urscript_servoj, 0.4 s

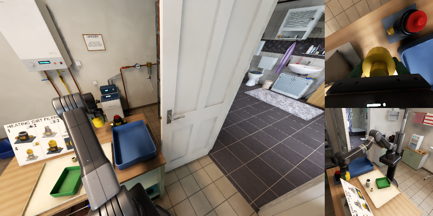R joints 3 66 38 0 76 -146, 766 -101 156, -1 0 -100, -60 -80 1, 79. Torso joints 540. Base. Camera -101 -57 779, 61 -54 -58, -66 -75 0
servoj([0.0501, 1.1561, 0.6692, -0.0049, 1.3197, -2.5465])
rq_move(72)
set_torso([0.540])
set_base([0.000, 0.000, 0.0000])

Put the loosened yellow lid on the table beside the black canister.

servoj([0.0421, 1.2637, 0.7028, -0.0017, 1.1776, -2.5384])
rq_move(101)
set_base([0.000, 0.000, 0.0004])
